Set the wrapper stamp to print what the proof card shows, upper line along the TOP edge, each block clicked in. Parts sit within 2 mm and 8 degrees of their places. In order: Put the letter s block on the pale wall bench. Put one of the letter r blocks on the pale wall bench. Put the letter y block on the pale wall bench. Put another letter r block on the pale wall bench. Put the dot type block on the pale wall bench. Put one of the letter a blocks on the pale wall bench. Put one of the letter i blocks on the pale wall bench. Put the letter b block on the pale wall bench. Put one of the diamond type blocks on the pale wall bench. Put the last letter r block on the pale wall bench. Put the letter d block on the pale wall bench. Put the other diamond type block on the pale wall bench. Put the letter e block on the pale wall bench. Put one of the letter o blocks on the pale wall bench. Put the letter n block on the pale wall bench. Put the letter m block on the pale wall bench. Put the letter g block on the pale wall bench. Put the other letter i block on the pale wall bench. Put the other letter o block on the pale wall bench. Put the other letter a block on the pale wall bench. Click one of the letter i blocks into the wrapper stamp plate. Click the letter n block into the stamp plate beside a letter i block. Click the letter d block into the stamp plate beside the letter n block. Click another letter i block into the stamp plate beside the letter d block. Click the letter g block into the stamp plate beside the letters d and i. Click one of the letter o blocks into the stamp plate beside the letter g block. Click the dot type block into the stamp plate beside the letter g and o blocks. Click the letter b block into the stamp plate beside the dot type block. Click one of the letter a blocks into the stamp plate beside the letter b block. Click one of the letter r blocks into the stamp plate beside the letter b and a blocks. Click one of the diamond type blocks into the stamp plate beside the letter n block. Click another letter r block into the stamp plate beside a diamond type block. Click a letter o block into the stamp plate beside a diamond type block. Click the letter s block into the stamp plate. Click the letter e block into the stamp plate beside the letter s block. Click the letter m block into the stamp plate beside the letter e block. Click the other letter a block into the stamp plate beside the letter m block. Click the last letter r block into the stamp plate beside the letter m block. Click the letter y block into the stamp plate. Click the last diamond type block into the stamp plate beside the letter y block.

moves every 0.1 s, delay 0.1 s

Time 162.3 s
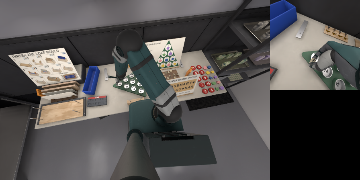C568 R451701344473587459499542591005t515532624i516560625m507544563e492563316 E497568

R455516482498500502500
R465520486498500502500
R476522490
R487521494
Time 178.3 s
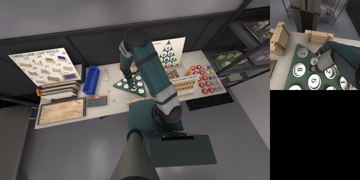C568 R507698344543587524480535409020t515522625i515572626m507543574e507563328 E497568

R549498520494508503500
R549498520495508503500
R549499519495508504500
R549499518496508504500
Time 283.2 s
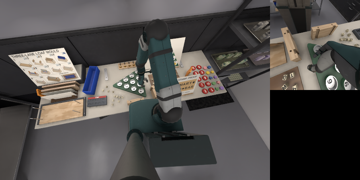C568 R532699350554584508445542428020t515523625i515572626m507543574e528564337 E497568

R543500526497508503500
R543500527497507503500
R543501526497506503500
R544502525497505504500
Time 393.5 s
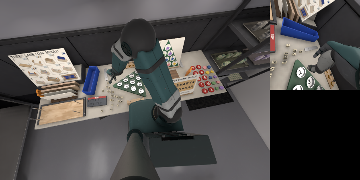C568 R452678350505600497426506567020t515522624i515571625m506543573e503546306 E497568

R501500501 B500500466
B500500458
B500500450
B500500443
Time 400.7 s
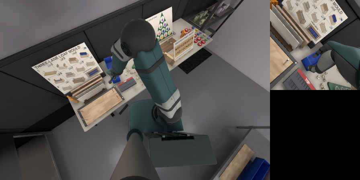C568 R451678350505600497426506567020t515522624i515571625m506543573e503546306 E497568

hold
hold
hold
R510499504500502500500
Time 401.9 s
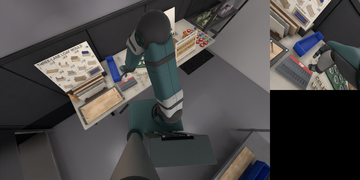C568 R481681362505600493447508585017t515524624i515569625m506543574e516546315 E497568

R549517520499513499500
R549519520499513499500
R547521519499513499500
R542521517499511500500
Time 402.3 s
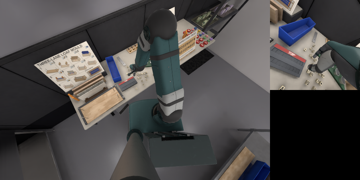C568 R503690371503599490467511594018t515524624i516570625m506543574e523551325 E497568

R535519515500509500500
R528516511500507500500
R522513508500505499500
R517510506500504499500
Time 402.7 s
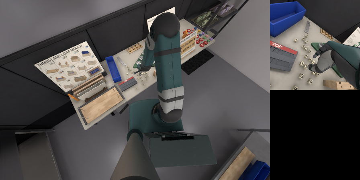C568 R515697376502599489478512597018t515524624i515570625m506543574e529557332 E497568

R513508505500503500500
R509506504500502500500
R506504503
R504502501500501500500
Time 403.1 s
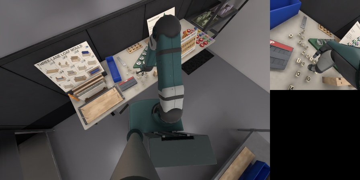C568 R518700378502599488481512598018t515524624i515570625m506543574e531559334 E497568

hold
hold
hold
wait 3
R497500499501497499500
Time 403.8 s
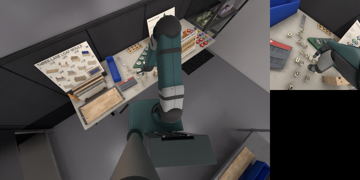C568 R519700378502599488482512598018t515524624i515570625m506543574e531559335 E497568

R493501497503494498500
R489505495505491497500
R487508495506489497500
R487509495506490497500
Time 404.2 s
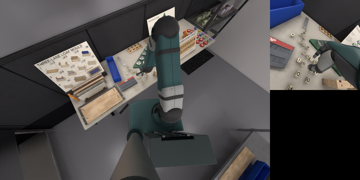C568 R516702377506600494472507596018t515524624i515570625m506543574e528561335 E497568

R488510494505491497500
R490509495504492498500
R492509497503494498500
R494509498503496499500
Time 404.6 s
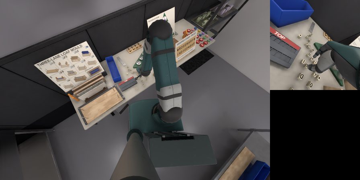C568 R511706375511599503459502591018t515524624i515570625m506543574e524566337 E497568

R495510498502497499500
R497508499
R499506499
R499504500
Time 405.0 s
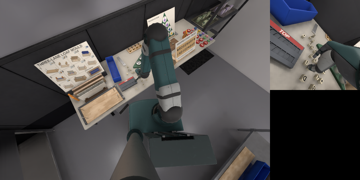C568 R510710374511599505457501590018t515524624i515570625m506543574e523569339 E497568

R499501500501500500500
R500500500
R500500500500500500500
hold
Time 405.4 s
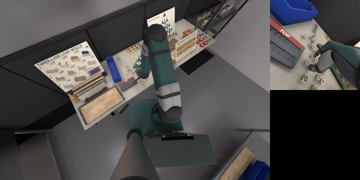C568 R510710375511599505456500590018t515524624i515570625m506543574e522570339 E497568

hold
R501507499t500503500i500499500
R501513499t500507499i500495499m500500498
R500514500t500502500i500499500m500501500
R500512500t500505499i500496499m500500499
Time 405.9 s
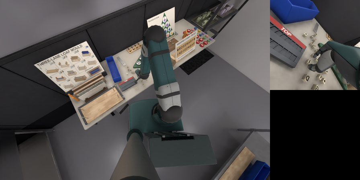C568 R510714374511599505457500590013t515528624i516567625m506543573e522574342 E497568

R500509500t500499500i500501500m500500501
R500507500t500504499i500497499m500500499
Rt501507499i501494499m500500497
Rt501508498i501492499
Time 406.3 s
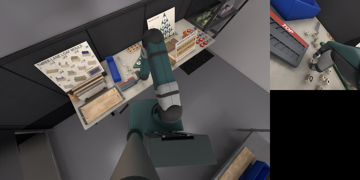C568 R510718374511599505457500590008t516531623i516565624m506543572e521577343 E497568

Rt499495501i499503501m500500502
Rt499492502i499505502m500500502
Rt499491502i499506502m500500502
Rt500496501i500502501m500501501
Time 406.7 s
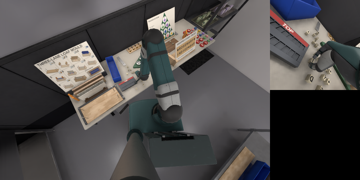C568 R510717374511599505457500590014t515526625i515568626m506543573e521577343 E497568

Rt500499500i500499500
Rt500501499
Rt500508499i500492499m500500501
Rt500506500
hold
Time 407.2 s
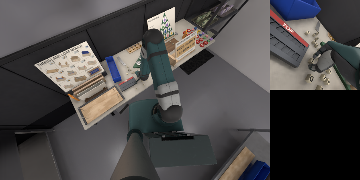C568 R510717374511599505457500590008t515530624i515563625m506544574e521577343 E497568

Rt500503500i500495500
Rt501504499i501496499
Rt502516494i503484494m500500497
Rt503527489i505474488
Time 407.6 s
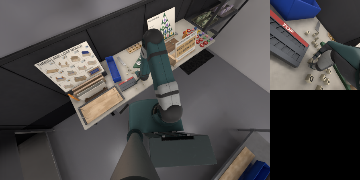C568 R510717374511599505457500590006t515531624i516561625m506544574e521577343 E497568

Rt503530487i505472486m500500497
R500499500t503530487i505471486m500500497
R500490500m500500497
R500480499m500500497
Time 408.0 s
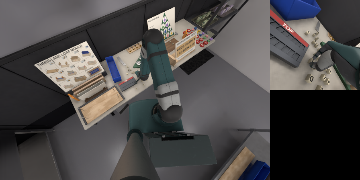C568 R510717374511599505457500590003t515533624i516560625m506544570e522575342 E497568

R495472491501499501500m500500497
R489470483502497502500
R485478479501495501500t504529487m500500497
R482488479499494500500
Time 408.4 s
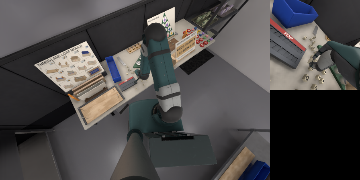C568 R507705370510599508454498589003t515533624i516560625m507544567e520565335 E497568

R484497482498494500500m500500497
R487502486498495499500
R492506491
R496508496m500501498
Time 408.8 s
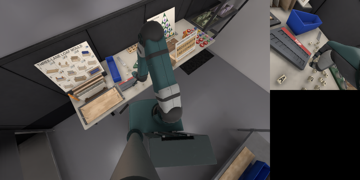C568 R501705362510599506447500585003t515534624i516560625m507544564e516564333 E497568

R498507499500499500500
R499506499
hold
hold
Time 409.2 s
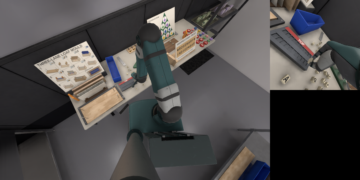C568 R500707362510599506446500584004t515534624i516560625m507545562e514566335 E497568

hold
hold
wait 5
R501503500501503503500
R502506500502505505500t505529488
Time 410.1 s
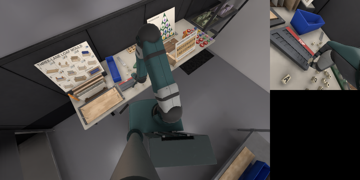C568 R500708362509599507448499585004t515534624i516560625m507545562e514567335 E497568

R502508500
R501510500501501501500
R500508500
R500506499
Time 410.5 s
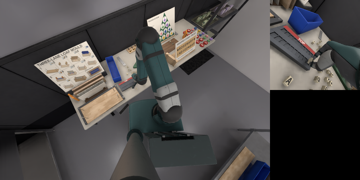C568 R501712362506599508451496587004t516533624i516560625m507545562e514572338 E497568

R500505500
R500504500
hold
hold
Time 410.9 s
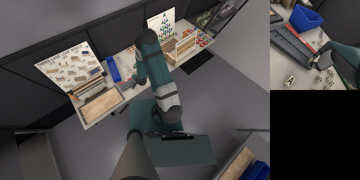C568 R501713362506599508450496587004t516533624i516560625m507545562e513573338 E497568

hold
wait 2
R500501500
R500502500
R500504500
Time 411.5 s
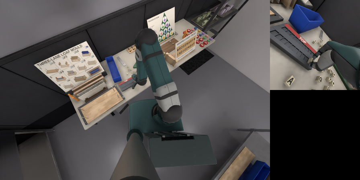C568 R501713362506599508450496587004t516533624i516560625m507545562e513574339 E497568

R500506500
R500508500
R500509500
R500509500t504529487
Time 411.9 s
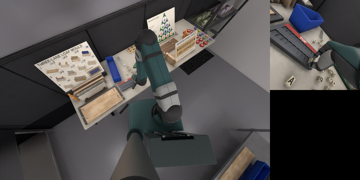C568 R500714362506599509450495587004t515534624i516560625m507545562e513575339 E497568

R500510500
hold
R500509500
R500506500
R500502500
R500500500
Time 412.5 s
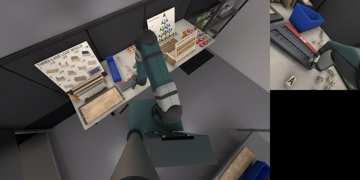C568 R500714362506599509451495587004t515534623i516560625m507545562e513574339 E497568

R500499500
R500499500
hold
hold
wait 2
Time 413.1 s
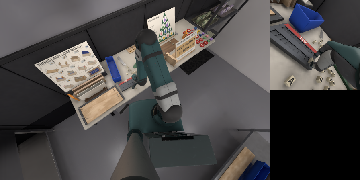C568 R501714362506599508450496587004t515533624i516560625m507545562e513574339 E497568

Rt501515495i502484494
Rt499500500i500499500
Rt500498500i500502500
Rt500496500i500504500
Rt500494500i500507500m500500502
Rt500494500i499507500m500497504
Ri499504500m500499508
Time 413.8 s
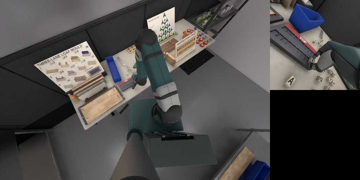C568 R501713362506599508450496587012t515528624i516566625m507545563e513574339 E497568

Rt500499500m500498508
R500494500m500500506
R500484500m500500502
R507478497499501500500m500501502
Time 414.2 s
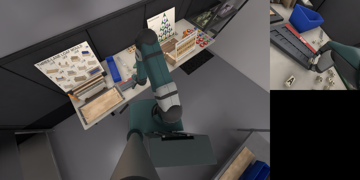C568 R501710362506599508450496587015t515526624i515569625m507543572e514571337 E497568

R521478493499504499500
R533485490498507499500
R539496489498509499500m499500501
R537504490498509499500
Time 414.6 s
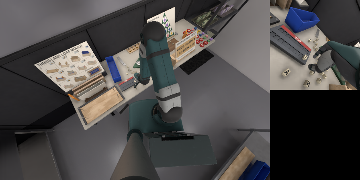C568 R510704359508600506457498590015t515526624i515569625m507543573e522564336 E497568

R530507492499508499500
R522508494499506499500
R515509496499504499500
R509510498
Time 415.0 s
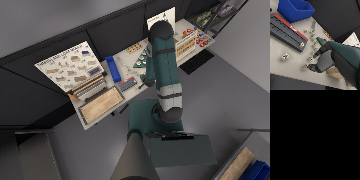C568 R522707355509600503467500594015t515526624i515569625m506543574e528567340 E497568

R505509500
R502506500
R501502500
hold
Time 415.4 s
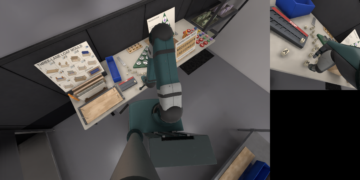C568 R524710355509600503468500595015t515526624i515569625m506543574e529570341 E497568

hold
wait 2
R500507500t500502500i500497500
R500514500500501500500t501507499i501493498m500500499
R500514500t500502500i500497500m500501500
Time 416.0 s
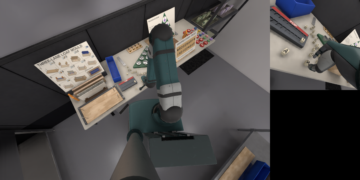C568 R524712355509600503468500595014t515527624i515567625m506543574e529573343 E497568

R501512500t500498500i500501500m500501501
R500509500
R500507500i499502500m500500501
R500504500500500500500
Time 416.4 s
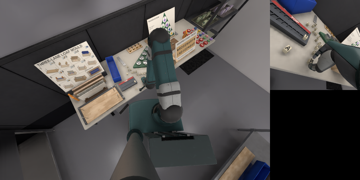C568 R524717355509600503469500595014t515526624i516567625m506544574e528578345 E497568

R500501500
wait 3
Rt500504500i500496500
hold
Ri500496500
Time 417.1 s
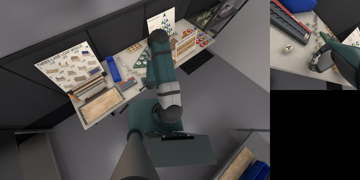C568 R524718355509600503469500595012t515527624i515566625m506544574e528578345 E497568

Rt500503500i500496500
Ri500496500
Rt500503500i501496500
Rt500499500i500499500
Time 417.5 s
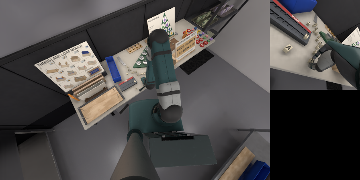C568 R524718355509600503469500595007t515531624i515561626m506544574e528578345 E497568

Rt501510497i502489496m500500498
Rt502522492i504478491m500500497
Rt503530487i505471486m500500497
R500494500m500500497
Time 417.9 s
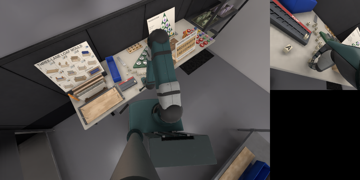C568 R524718355509600503469500595004t515532623i518559625m506544572e528578345 E497568

R500484500t504529488i503472486m500500497
R494475500500498500500m500500497
R483471503500495500500t506528488m500500497
R470474506500492500500m500500497
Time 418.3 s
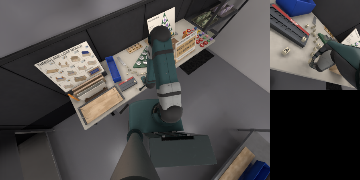C568 R520708355509600503465500594004t514533623i516559625m506544568e526568340 E497568

R458481509500489500500
R456489508500488500500m500500497
R461494507500490500500
R469498505500493501500m500500497
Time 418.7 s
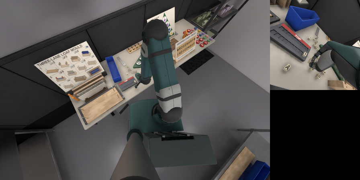C568 R506703358509600505452500588004t515533623i516559625m506544565e517561332 E497568

R477504503500495501500
R486509502
R493510501500499500500
R497509500
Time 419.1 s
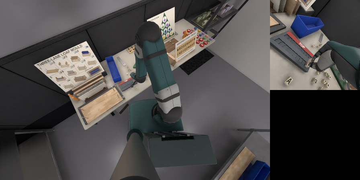C568 R497705360508600505446500584004t515533623i516559625m506544563e513564332 E497568

R499507499
R500505499500500500500
R500502500
hold
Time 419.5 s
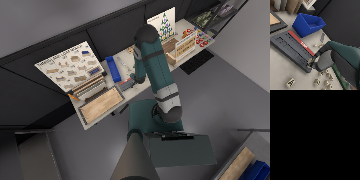C568 R497708360508600505446500584004t515533623i516559625m506544563e512567334 E497568

hold
hold
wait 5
R501503500500502502500
R501506499500504503500t506529487i505473487m500501499
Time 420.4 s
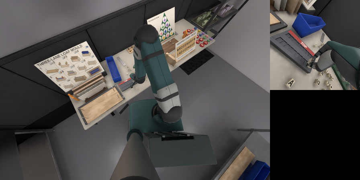C568 R497708360506600505448499585004t515533623i516559625m506544563e512567334 E497568

R501508499
R501509500500501501500
R500508500
R500506500
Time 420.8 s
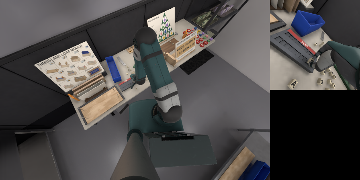C568 R497712360505600505450498586004t518533623i516559625m506545562e511571336 E497568

R500504500
R501503500
R501502500t502528488
hold
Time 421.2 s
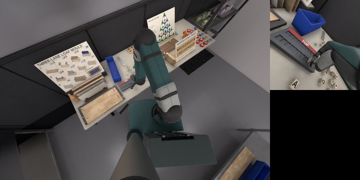C568 R497713360505600505450498586004t518533623i516559625m506545562e511572337 E497568

hold
hold
hold
R500499500
R500497500
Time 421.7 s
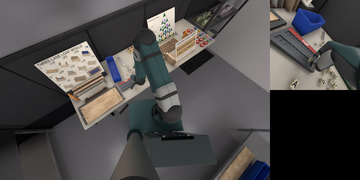C568 R497712360505600505450498586004t518533623i516559625m506545562e511572337 E497568

R500497500
R501497499t501528488
hold
hold
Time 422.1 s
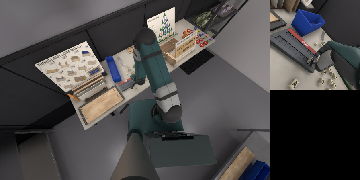C568 R497711360505600505450498586004t518533623i516559625m506545562e511571336 E497568

R500499500
hold
hold
hold
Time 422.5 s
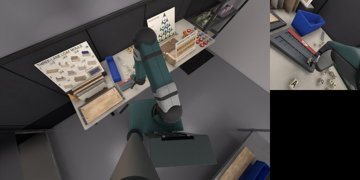C568 R497711360505600505450498586004t517533623i516559625m506545562e511571336 E497568

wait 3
R500501500501496498500t500528488i505472486
R500501500502494496500
R499502500502495497500
R499503500
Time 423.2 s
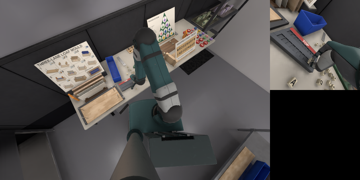C568 R497712360509599508444498583004t514533623i517559625m506545562e511571336 E497568

R500503500
R501503500t505528488
hold
hold
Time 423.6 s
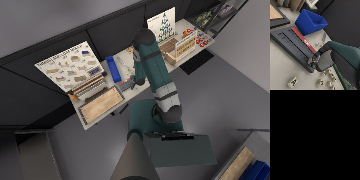C568 R497713360509599508444498583004t514533623i517559625m506545562e511572337 E497568

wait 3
R500500500
R500498500
R500497500t506528488
R500497500
